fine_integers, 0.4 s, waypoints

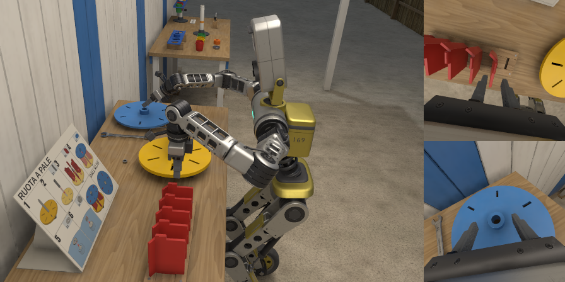R 599 -361 950, 70 -25 -67, -34 -94 0, 74. L 366 388 1060, 0 -1 -100, -1 -100 1, 30. Base. Camera 251 1418 1766, 1 -87 -50, -100 -5 6
59947,-36052,95033,27073,-4803,12057,7426,36623,38750,106019,31365,-140,-56,2972,0,0,0

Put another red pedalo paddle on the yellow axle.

59960,-36061,94969,27077,-4799,12048,7426,36683,38857,96125,31459,57,57,2972,-21,5,-2
